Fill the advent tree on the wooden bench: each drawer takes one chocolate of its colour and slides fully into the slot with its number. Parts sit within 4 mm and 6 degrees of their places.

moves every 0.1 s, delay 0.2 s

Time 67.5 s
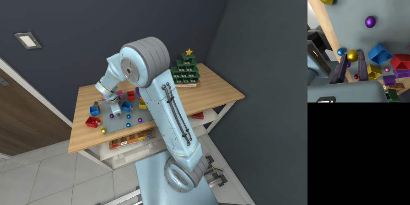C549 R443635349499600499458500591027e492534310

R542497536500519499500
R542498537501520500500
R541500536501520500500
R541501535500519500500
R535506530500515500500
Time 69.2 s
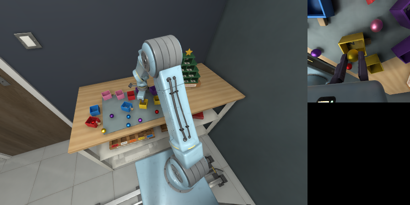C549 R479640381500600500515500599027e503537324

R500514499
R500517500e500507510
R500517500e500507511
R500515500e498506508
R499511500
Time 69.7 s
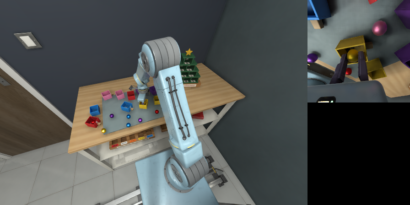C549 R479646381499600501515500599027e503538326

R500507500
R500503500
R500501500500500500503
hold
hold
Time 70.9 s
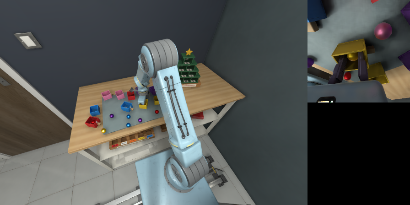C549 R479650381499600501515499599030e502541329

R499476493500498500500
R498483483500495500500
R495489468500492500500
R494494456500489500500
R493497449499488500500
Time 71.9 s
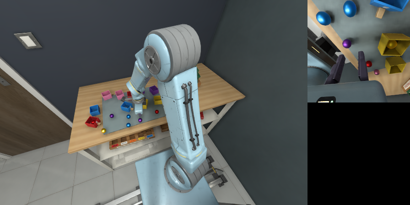C549 R475638352499600501490499600035e507527307

R500509499
hold
hold
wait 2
R500505500500500499500
R500511500
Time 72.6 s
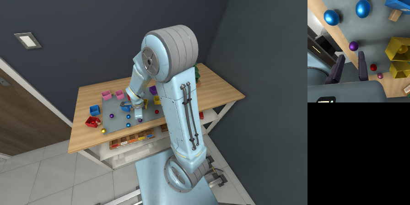C549 R474642347499600500486500599035e506527306

R500517500
R500520500
R500517500
R500512500
R500507499
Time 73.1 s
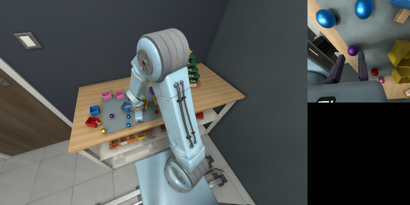C549 R474649347500600500486500599035e502530311

R500504500
hold
hold
R500500500500500500490
hold
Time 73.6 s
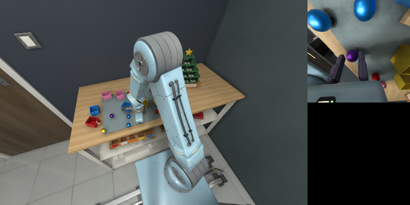C549 R474652347500600500486500599035e500532313

hold
hold
hold
R500500500500500500496
hold
hold
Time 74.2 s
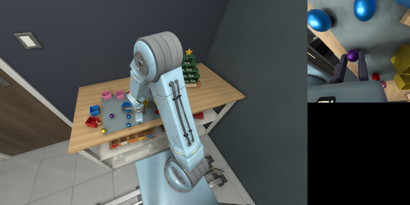C549 R474652347500600500486500599027e500532313

R500495500
R500490500
R500482500
R500476501
R501472505500499500500
R503473512500497500500
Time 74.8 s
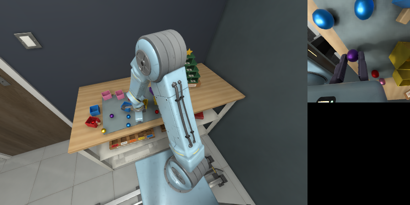C549 R475648347500600500486500599027e502530310

R508480526500495500500
R512487539500494500500
R515492548500493500500e508508525
R516494550500492500500
R516496549501492500500
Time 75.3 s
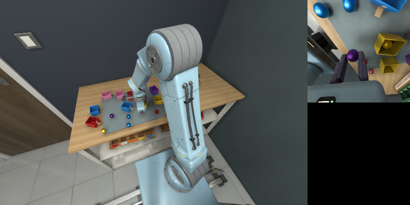C549 R477637355499600500480500598027e508528309

R515496550501492500500
R516496551500491500500
R515497550500491500500
R515498549501492500500
R515499550501492500500
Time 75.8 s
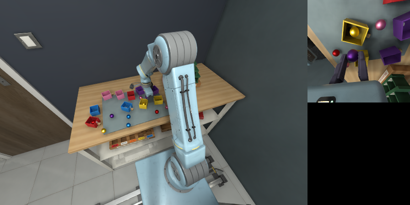C549 R486633384499600499464500593027e512534324

R516501550500492500500
R514503546500493500500
R512508538501494500500
R508513527501496500500
R504515514
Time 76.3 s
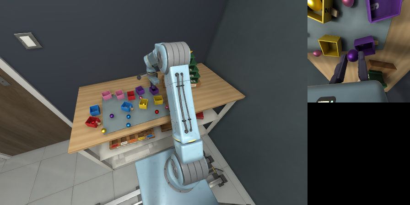C549 R493633409500600500451500587027e515547341

R500514504500499500500
R499508500
hold
hold
hold
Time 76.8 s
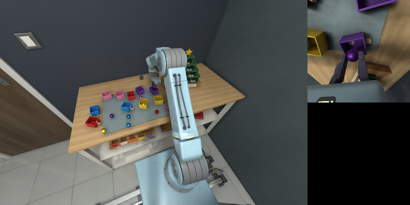C549 R496640418500600500447500585027e515553348

hold
R500505500
R500510500
R500515500
R500517499e502506506
R500517499e502506506
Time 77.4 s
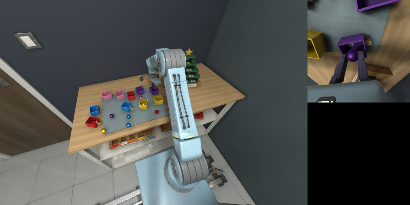C549 R496643418500600500447500585027e515554348

R501515500e500506505
R500511500e499505503
R500506500e500503502
R500503500e500501501
R500501500500500500510e500501501
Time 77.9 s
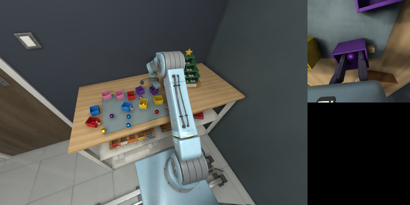C549 R496650418500600500447500585027e515557351

R499500500500500500503
hold
R500500500
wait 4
R500496500
R500491500
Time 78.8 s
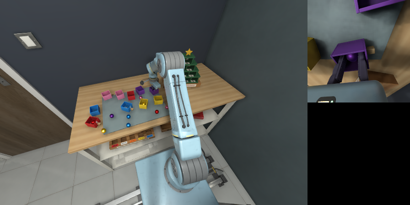C549 R496651418500600500447500585030e515558351

R500482501
R500477500500500500505
R500478494500501499500
R501483485500502499500
R503487471500504500500
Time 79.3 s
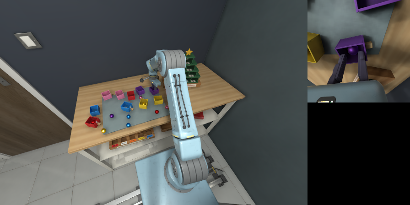C549 R496644418499600500447500585030e516555349

R505492459500505500500
R505495451500506500500
R505497450500506500500
R505498450500507500500
R505499449499507500500
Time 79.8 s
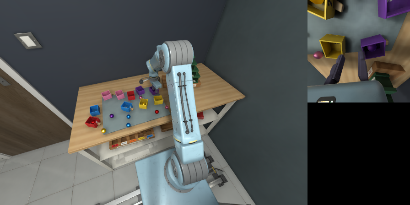C549 R498638401500600500453500588035e516542336

R505500449499506500500
R505501450499506500500
R504503456500505500500
R504505465500504500500
R503509480499503500500
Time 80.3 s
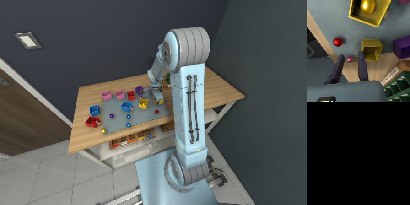C549 R501638374500600500465500594035e518530318

R501511492e502502505
R500508499
hold
hold
hold
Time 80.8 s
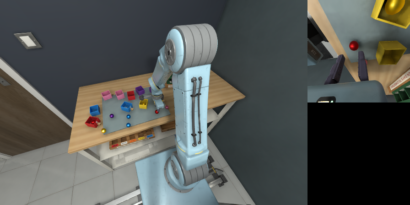C549 R502642364500600500469500595035e519528315

hold
R499506500
R499512500501500500500
R500517500
R500519500
R500518500
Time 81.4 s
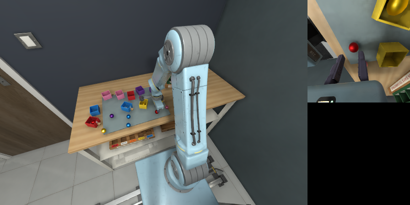C549 R502645364500600500469500595035e518529317

R500513500
R500507499
R500503500
hold
R500500500500500500489
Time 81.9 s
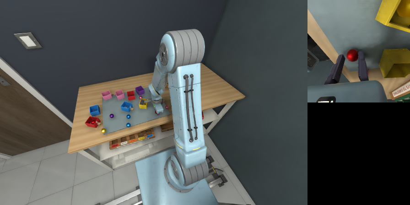C549 R502652364500600501469499595035e516532322

hold
hold
hold
hold
R500500500500500500497
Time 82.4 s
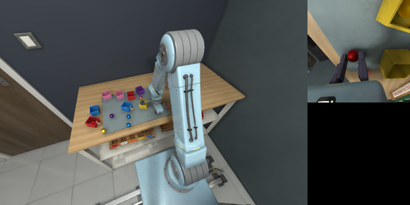C549 R502652364500600501469499595027e516533322

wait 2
R500496500
R500490500
R500481500
R499474501
R496472503
R490474508
